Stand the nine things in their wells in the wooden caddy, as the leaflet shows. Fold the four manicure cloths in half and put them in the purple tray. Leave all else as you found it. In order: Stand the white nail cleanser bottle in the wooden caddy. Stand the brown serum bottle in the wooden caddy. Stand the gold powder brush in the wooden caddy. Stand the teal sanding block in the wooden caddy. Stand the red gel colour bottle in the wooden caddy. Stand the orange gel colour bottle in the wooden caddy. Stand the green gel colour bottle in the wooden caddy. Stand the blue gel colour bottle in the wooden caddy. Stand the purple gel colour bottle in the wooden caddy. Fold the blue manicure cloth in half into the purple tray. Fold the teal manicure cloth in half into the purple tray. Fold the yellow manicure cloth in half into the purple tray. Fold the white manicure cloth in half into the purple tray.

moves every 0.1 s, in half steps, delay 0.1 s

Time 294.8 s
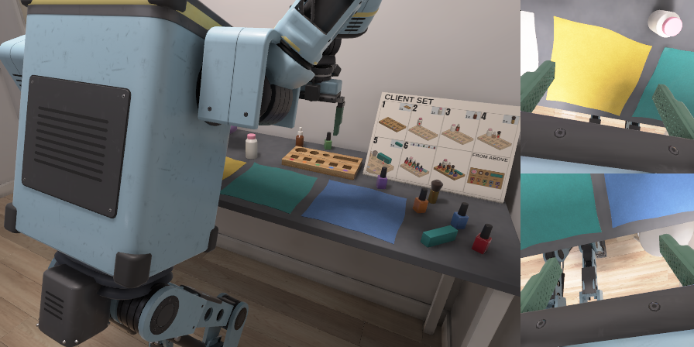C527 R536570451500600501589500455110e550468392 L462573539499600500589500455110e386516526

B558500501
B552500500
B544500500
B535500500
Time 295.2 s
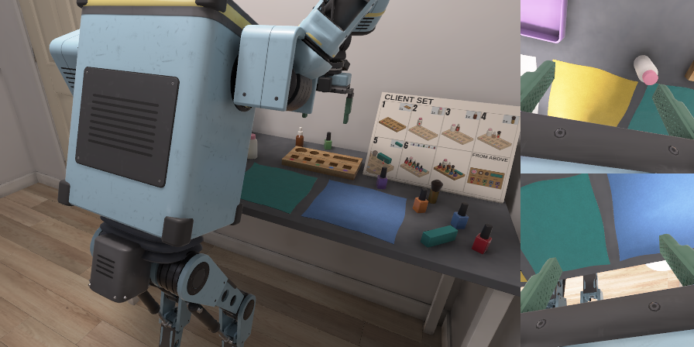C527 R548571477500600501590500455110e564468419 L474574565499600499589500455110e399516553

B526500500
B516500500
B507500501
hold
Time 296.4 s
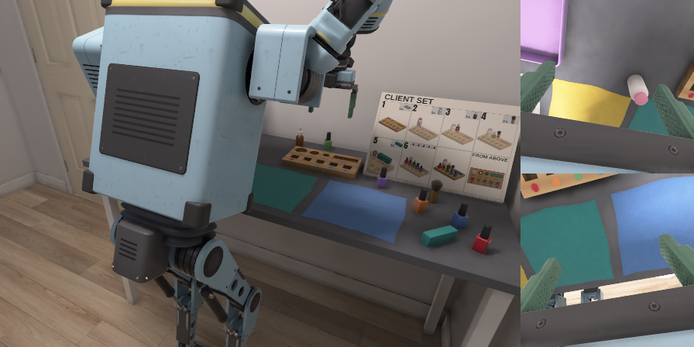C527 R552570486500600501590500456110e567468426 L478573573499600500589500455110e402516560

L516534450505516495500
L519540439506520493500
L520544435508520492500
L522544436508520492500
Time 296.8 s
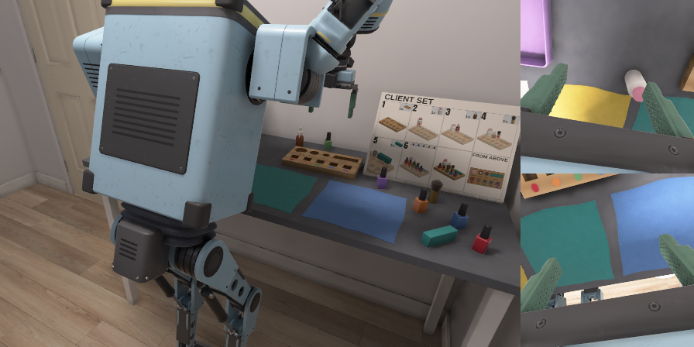C527 R552570486500600501590500456110e567468426 L482581562504600505583499444085e403519561

L522544436508522494500e520510501
L522544434508522494500
L521544433508520492500
L520542435508520492500
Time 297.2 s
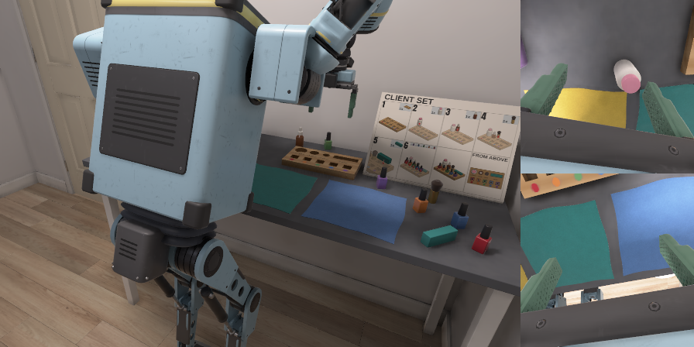C527 R553570486500600501590500456110e567468426 L487591547510599510573500431085e408522561

L516532450506516493500
L511524466503510497500
L507512483501506498500
L502504494
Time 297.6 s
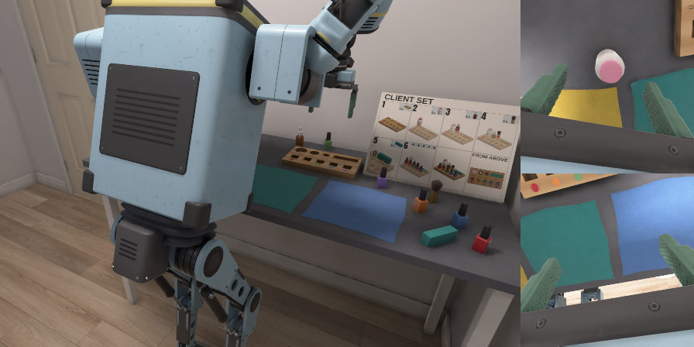C527 R552570486500600501590500456110e567468426 L490598537515598513565500424085e413525561

L498500499500500500500
hold
L500502500500500500481
L502512501
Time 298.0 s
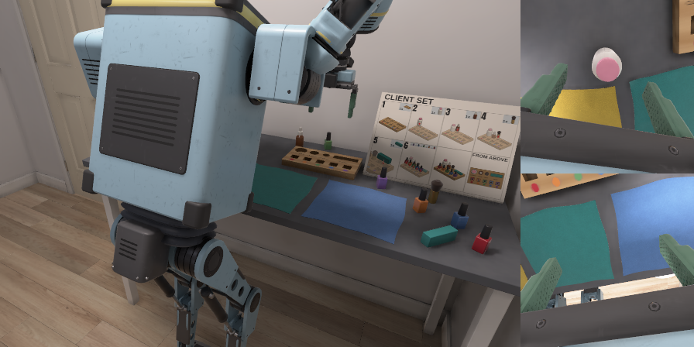C527 R552570486500600501590500456110e567468426 L490598537515598513565500424085e413525561

L501524502
L503538503e508516500
L503548503
L504552501
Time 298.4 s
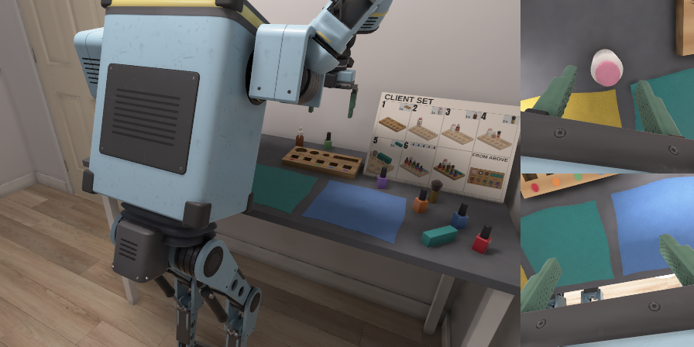C527 R552570486500600501590500456110e567468426 L490603538515598513565500424066e414528561

L502552501
L504550501
L502550501
L501540502
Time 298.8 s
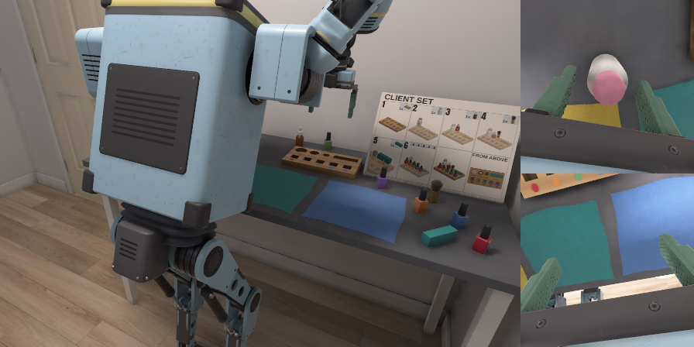C527 R552570486500600501590500456110e567468426 L491616538515598512565500424066e416537561

L502526501e509510498
L502514501
L500504500
hold
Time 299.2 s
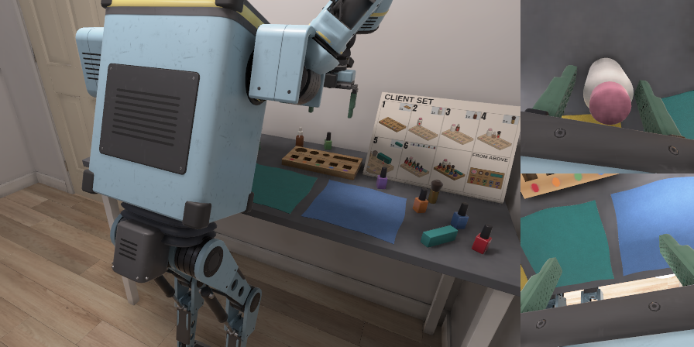C527 R553570486500600501590500456110e567468426 L491621538515598513565500424066e417538561

hold
L500500500500500500492
hold
hold
L500500500500500500492
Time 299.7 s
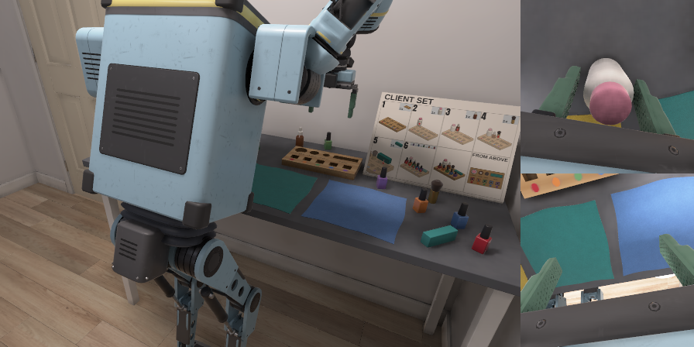C527 R552570486500600501590500456110e567468426 L491621538515598513565500424058e417538561

hold
L500500500500500500492
hold
L500500500500500500492
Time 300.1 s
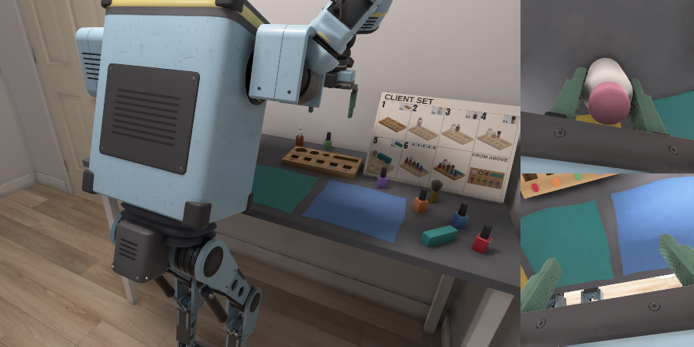C527 R552570486500600501590500456110e567468426 L491621538515598513565500424045e417538561

hold
hold
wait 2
L500480500
L502458501
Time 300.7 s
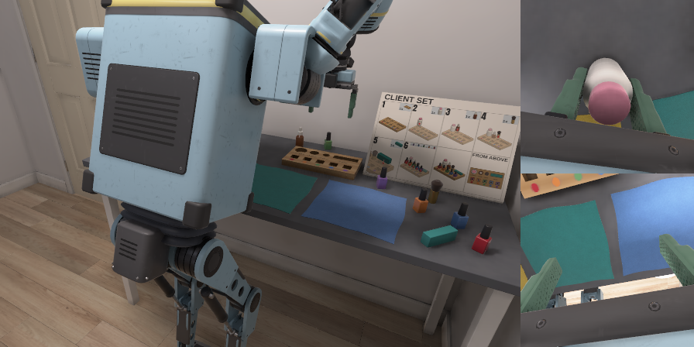C527 R552570486500600501590500456110e567468426 L491620538515598513565500424045e417538561

L514440502
L531438502500502500500
L554456507
L573480508500504500500e560490485
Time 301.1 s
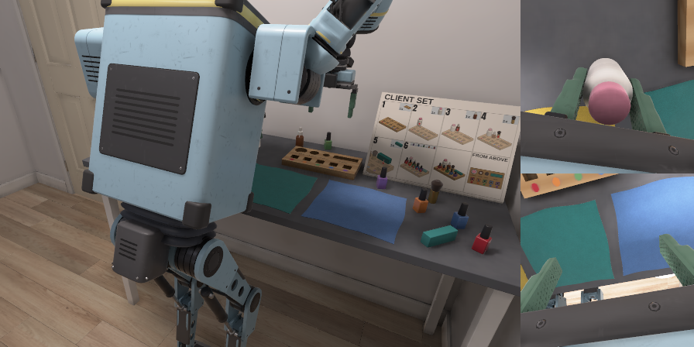C527 R552570486500600501590500456110e567468426 L498608539516598513564500423045e421532560

L583494508500506500500e567498481
L585498509e568506477
L583502508500504500500
L581500508500506500500
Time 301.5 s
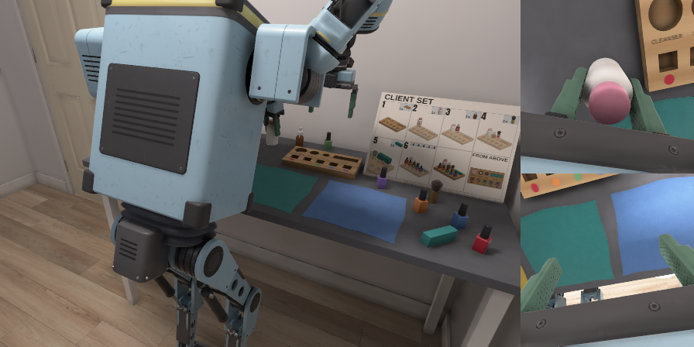C527 R553570486501600501590500456110e567468426 L514607540515598512562500421045e432532557

L583500508501506498500
L582500510502504499500
L582506510502504499500
L577510507501504498500
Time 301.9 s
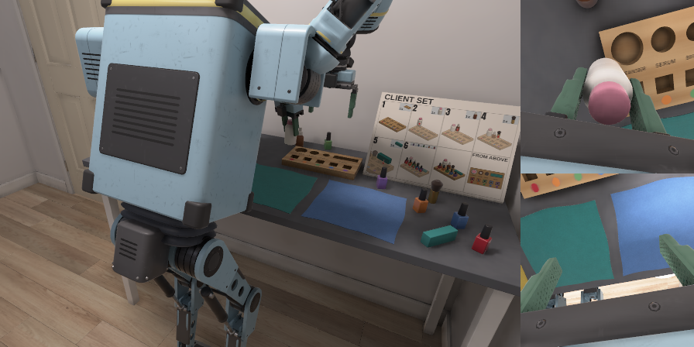C527 R552570486501600501590500456110e567468426 L534608543516598511558500419045e451537547

L550518506
L524524504502502499500e524512482
L506518502
L500506500500500500500
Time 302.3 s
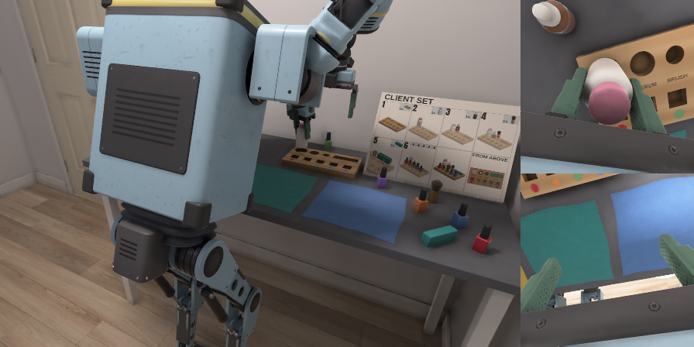C527 R553570486500600501590500456110e567468426 L541612543516598511557500418045e457540542

hold
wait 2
L500500500
L500502500
L501504498
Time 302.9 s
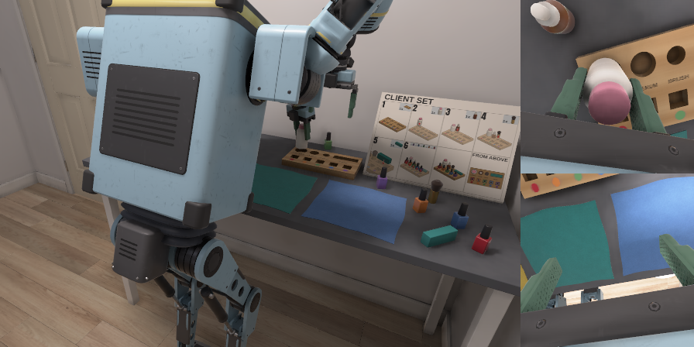C527 R552570486500600501590500456110e567468426 L541612543516598511557500418045e457540542

L501508498
L501512496
L501514496
L501514498
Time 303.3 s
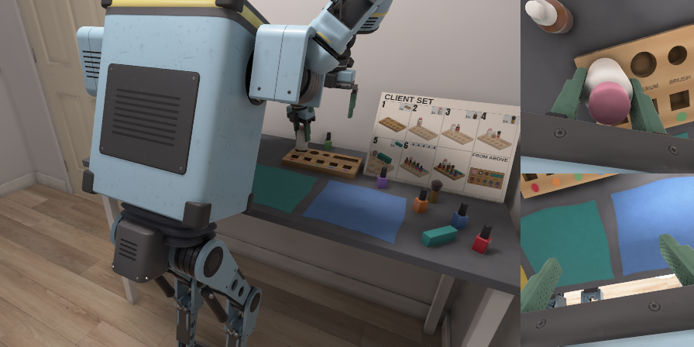C527 R552570486500600501590500456110e567468426 L542614542516598511557500418045e458542541

L499514502
L499516502
L499520502
L500514500
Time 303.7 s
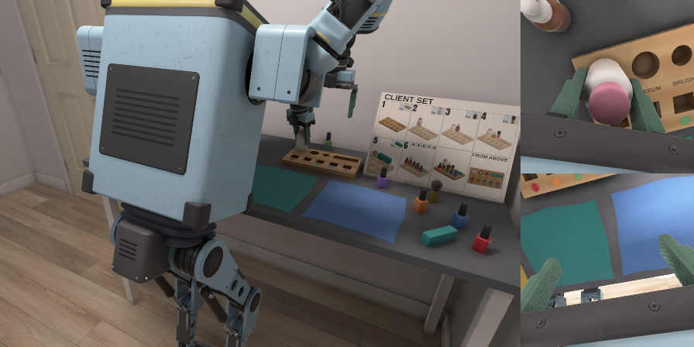C527 R552570486500600501590500456110e567468426 L541617542516598511557500418045e458544541

L500512500
L500510500
hold
hold
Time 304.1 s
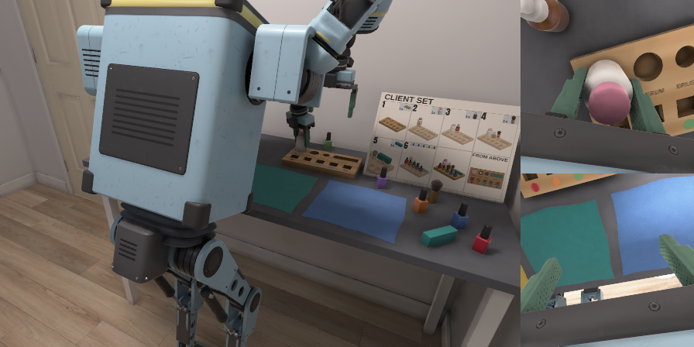C527 R552570486500600501590500456110e567468426 L541619542517598511557500418045e458545541

L500508500500500500521
L500504500
L502500501
hold
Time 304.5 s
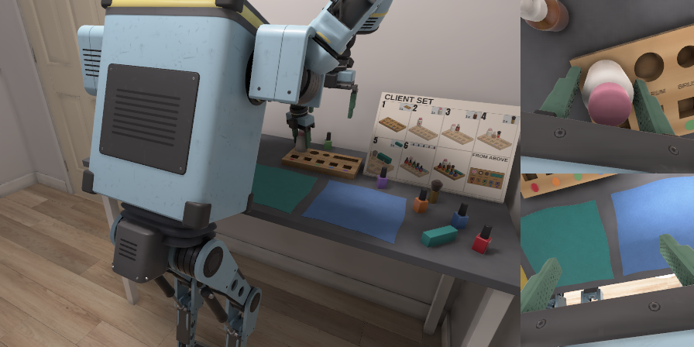C527 R553570486500600501590500456110e567468426 L542619543516598511557500418066e458545541

hold
hold
hold
hold
L497478497500500500540
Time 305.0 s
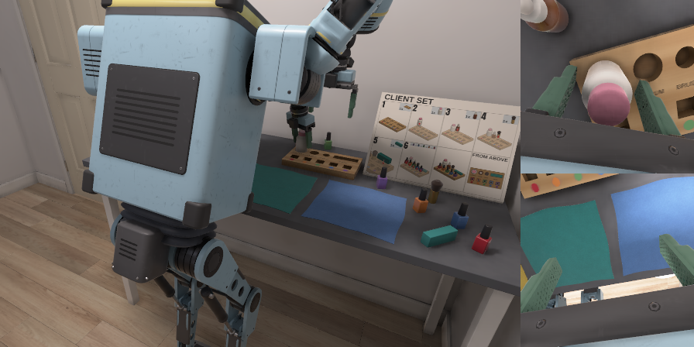C527 R553570486500600501590500456110e567468426 L542619543516598511557500418066e458545541

L493454496500500500540
L489432495500502500539e485452517
L481422493e480444519
L460424493500508500500
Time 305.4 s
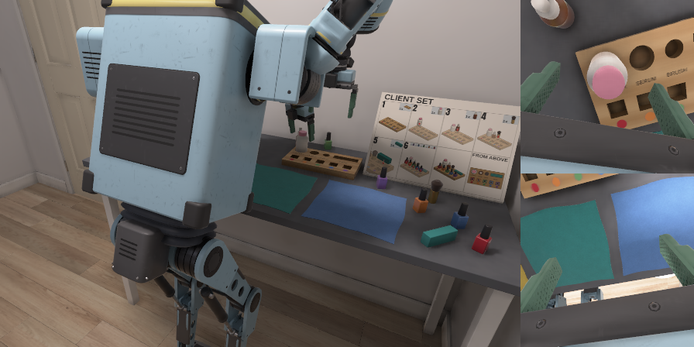C527 R552570486500600501590500456110e567468426 L539605541517598511556500417110e455536544

L438442491500514500500
L423462493501518498500
L414476495501520498500
L410482494500522500500e415478539
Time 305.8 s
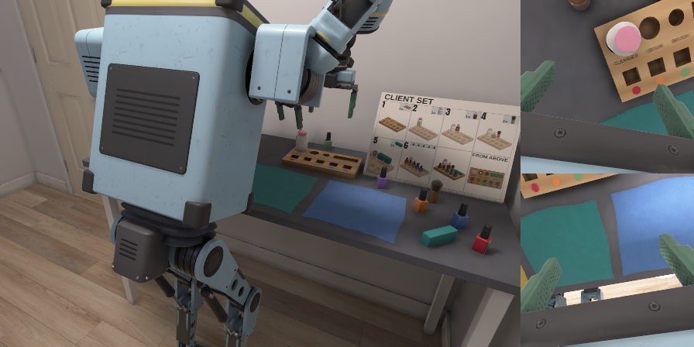C527 R552570486500600501590500456110e567468426 L526596540519598510547500412110e444530552

L410484494500522500500e414478532
L410484494500522500500e412484527
L408486493498522499500e411488521
L408484493500522500500
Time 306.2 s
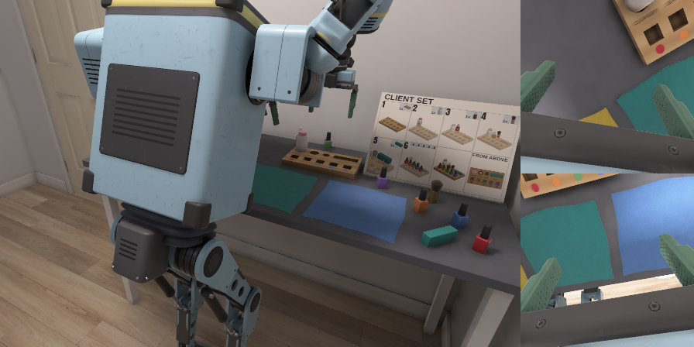C527 R553570486500600501590500456110e567468426 L506592539522597507532500405110e425525559

L408486493500522500500
L410486494500522500500
L410484496500522500500
L408484495500522500500e400490493
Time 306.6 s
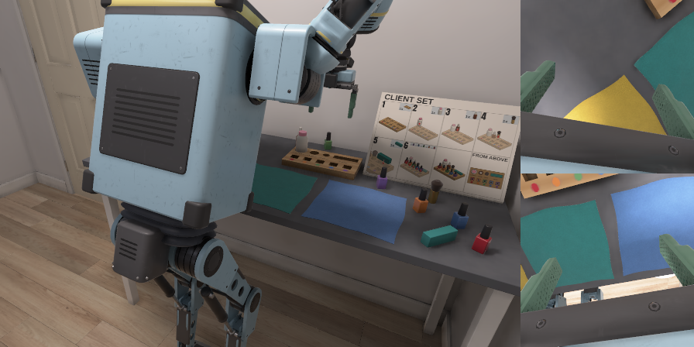C527 R553570486500600501590500456110e567468426 L486589537524597504516500401110e404523562

L412484495500520500500
L431488494500516500500
L454492495500512500500
L475498499
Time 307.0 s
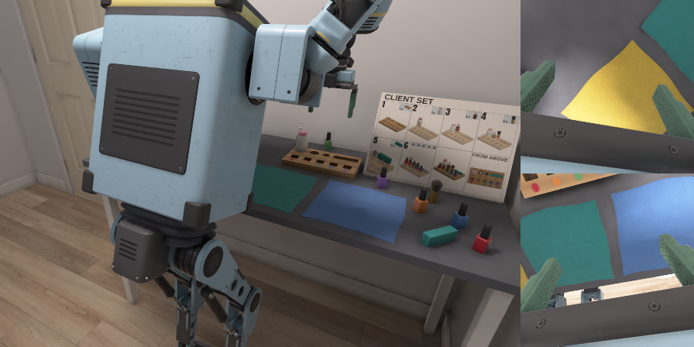C527 R552570486500600501590500456110e567468426 L468585536525597501501500400110e382523559

hold
L500500500
hold
R499502502500500500460
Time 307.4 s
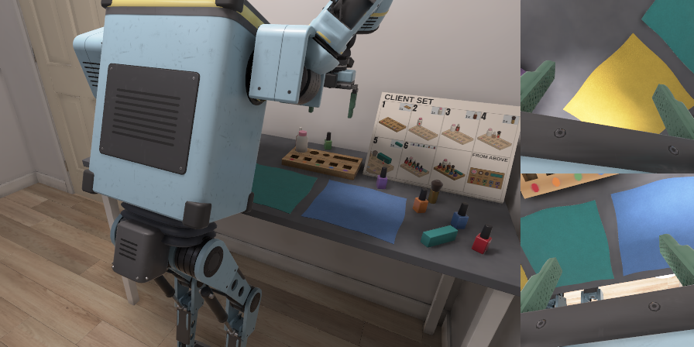C527 R553570486500600501590500456110e567468426 L467585536525597500500500400110e380523558

R497508520502498501460e507508521
R493516540502496499460e516518540
R490524559502494499461e525530559
R488528575505494497500e530542571
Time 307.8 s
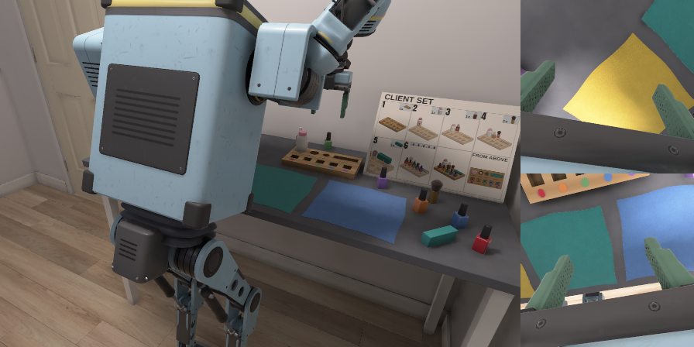C527 R551574494501600502591500458066e570472435 L467585536525597500501500400110e381523558

R486532581507494498500e532550573
R486532581506492500500e530556573
R486532581506492500500e529564568
R485532583507492498500e528572566
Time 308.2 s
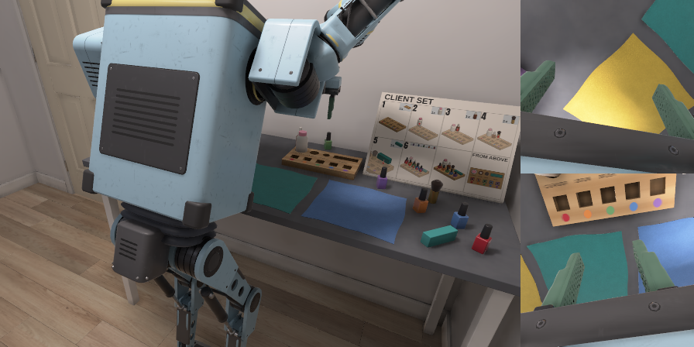C527 R548580509502600506593500462056e575480447 L467585536525597500501500400110e381522558

R486534581507492498500e526584563
R485532583507492498500e523588558
R486532581507492498500e522604556
R486530581507492498500e519620551 Le500500500
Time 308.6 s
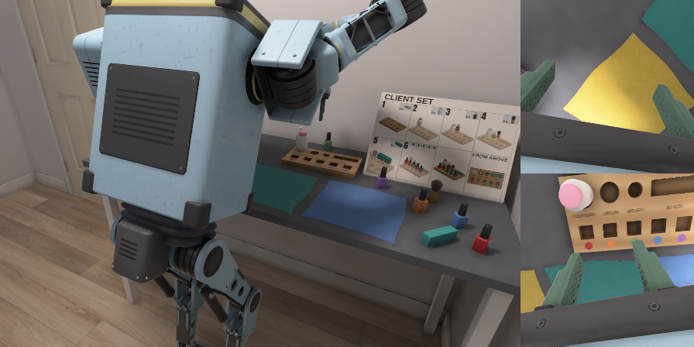C527 R545587527503599510595500468056e581498461 L467585536525597500501500400110e381522558

R488528567504494499500e516624540
R491520554504494499500e509626527
R496516536504496499500e506612514
R502506517e503560503
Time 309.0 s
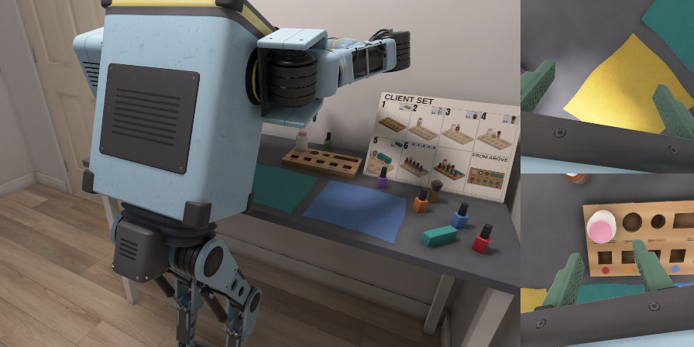C527 R543592541503599512596500472056e584524470 L467585536525597500501500400110e381522558

hold
hold
R498502499
hold
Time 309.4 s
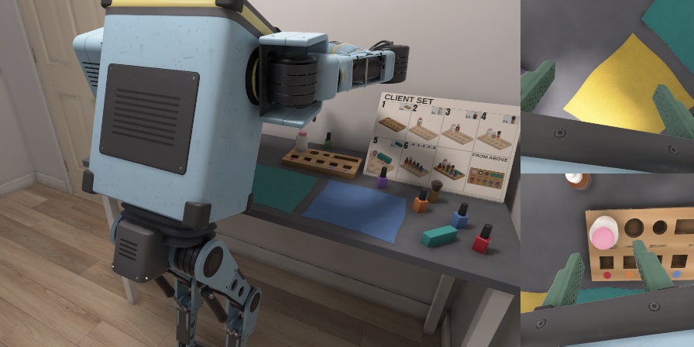C527 R543593542503599513596500472056e584532471 L467585536525597500501500400110e381523558

hold
R515500483500502500494e511488482
R530500465e523472463
R545498448500504500500e529456446
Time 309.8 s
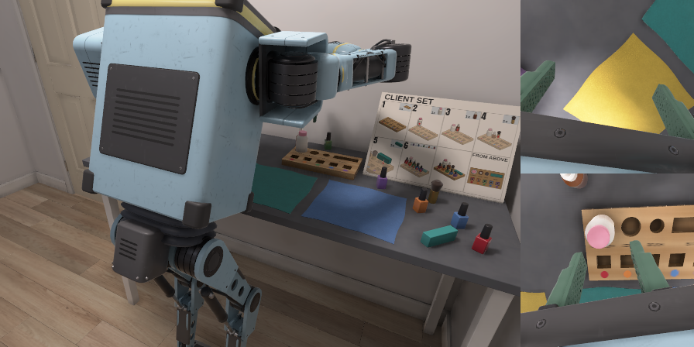C527 R546593538504599513596500471050e586529467 L467585536525597500501500400110e380522558

R557500437e530448436
R560498432499506502500e531452424
R561498430498506501500e527470424
R560498432498504499500e523476423
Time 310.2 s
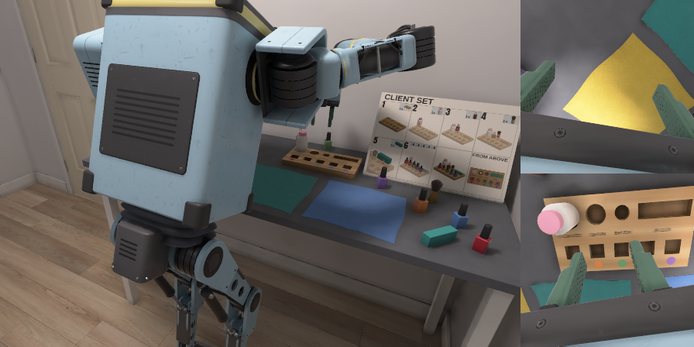C527 R557593526504599513595501468050e592521456 L467585536525597500501500400110e380523558

R560500434498504501500e522488419
R560500432498506501500
R560498432
R560500432498504499500
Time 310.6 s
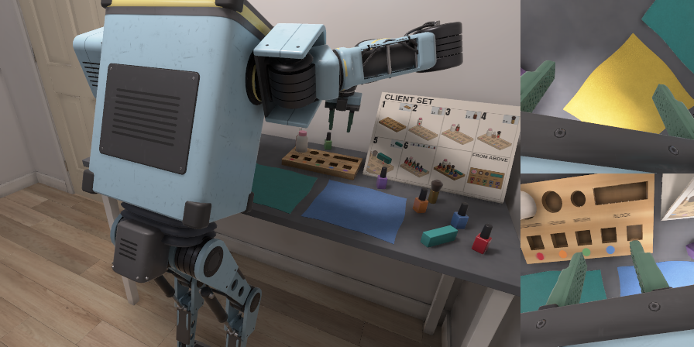C527 R572592509504599512593501465050e598519432 L467585536525597500501500400110e380522558

R560498434498506499500
R560498434498506499500
R560500434500504500500
R562500434498504499500
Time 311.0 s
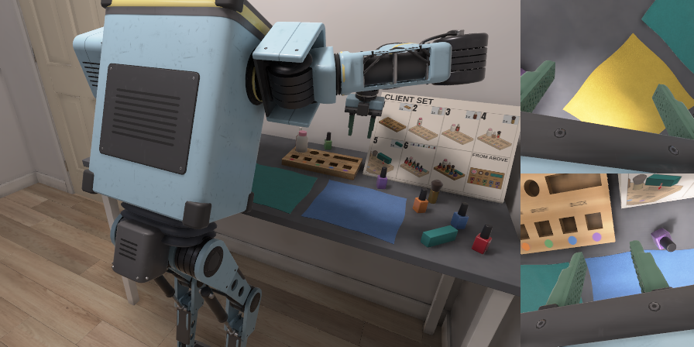C527 R584592496504599511592501461050e599522418 L467585536525597500501500400110e380523558

R562498434498506499500
R560500434498506499500
R560500434498504499500
R562498434498504499500
